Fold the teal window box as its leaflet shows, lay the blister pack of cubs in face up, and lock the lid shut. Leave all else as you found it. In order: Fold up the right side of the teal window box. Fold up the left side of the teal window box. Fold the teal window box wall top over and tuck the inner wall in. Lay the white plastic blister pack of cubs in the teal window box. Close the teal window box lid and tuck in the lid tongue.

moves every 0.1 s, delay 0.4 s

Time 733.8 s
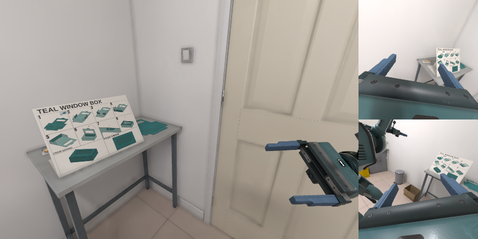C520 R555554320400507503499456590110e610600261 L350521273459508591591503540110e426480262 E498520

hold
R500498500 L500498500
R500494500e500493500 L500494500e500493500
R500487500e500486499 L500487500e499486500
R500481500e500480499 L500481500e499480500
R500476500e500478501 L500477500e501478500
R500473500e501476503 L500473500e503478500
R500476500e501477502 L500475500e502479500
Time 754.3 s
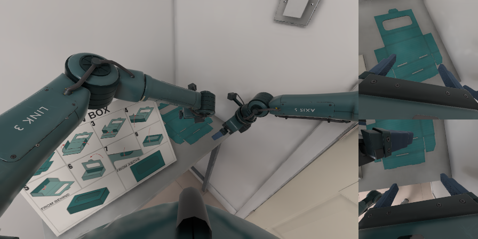C548 R550620359471590532574500567110e608536291 L517615376493579561599500512110e460537316 E505548

hold
hold
hold
R500501503501501501496 L498503502500500500491
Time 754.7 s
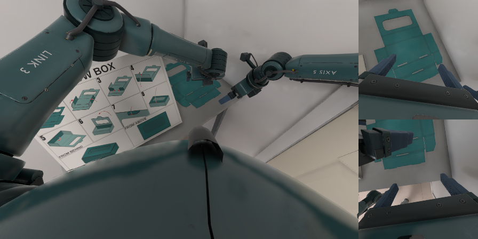C557 R555617359472590534577500564110e611533288 L523612378495579561600500508110e463534320 E507557

R500502506502502501489 L495507503500499500477
R500504508502503501500 L492510505
R500504510503503502491 L490512506499499500474
R499504511503503502500 L489512507499499500500
R499505511503504502493 L490512507500498500478
R499505511503504502500 L491513507
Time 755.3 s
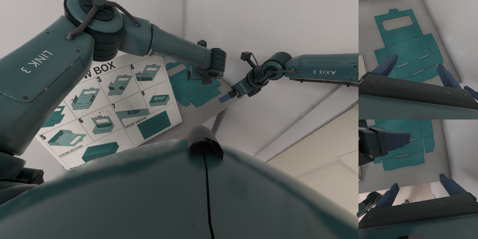C558 R555618360472589535578500563101e611534289 L522613379495579561600500508098e463535320 E507557

R500504510503504502493 L490513507500499500480
R500504511503503502500 L490512507500499500500
R500505511503503502492 L490512507499498500479
R500505511503504502500 L490513507
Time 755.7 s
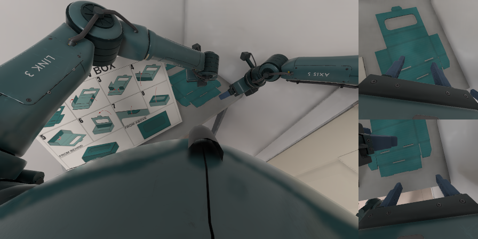C558 R555620364471587540581500559085e609536290 L518618381494579561599500510063e462538320 E507557

R500504511503504502493 L490513506500499500487
R499504511504504502500 L492510505500499500500
R500504510504503502497 L495507504
R500504508502503502500 L498508502
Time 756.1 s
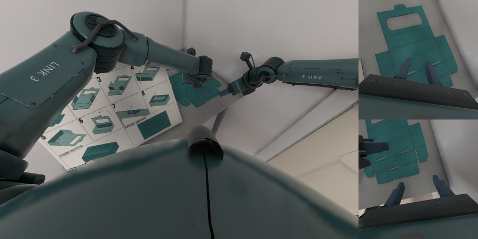C558 R555622369471584545584500555070e608539291 L513623384493580560599500512035e461542320 E507557

R500503507502502501500 L499510500
L500510500
L501509499
L504507493
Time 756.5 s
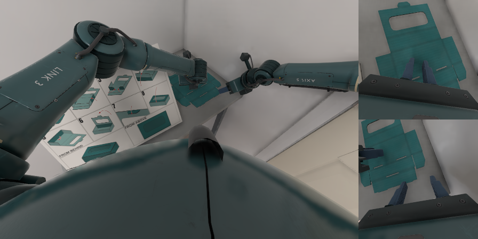C558 R554623374471581551587500550060e606541292 L510628386492580560599500514022e460545320 E507557

L508507487499499499500
L512507478
L515507472
L517507470498499500500
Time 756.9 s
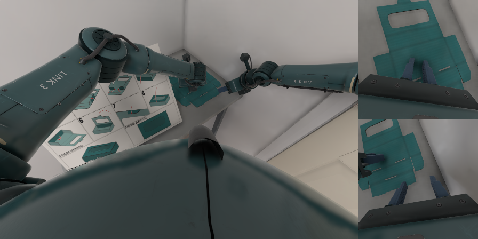C557 R554624375471580553587499549060e605542293 L510631387491579560599500514022e461548320 E507557

L517507470e512498497
L517507470498499499500e510498497
L516507470498499499500e506504497
L516506469e504510497
